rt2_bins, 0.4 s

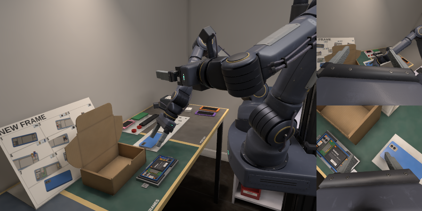R 507 51 75, 48 31 -82, 54 -84 0, 85. L 349 315 448, 69 -72 -7, -71 -70 10, 110. Camera 243 918 549, 26 -91 -32, -97 -26 -4

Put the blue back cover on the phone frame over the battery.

0 141 98 124 128 127 182 58 128 128 128 128 128 128 0
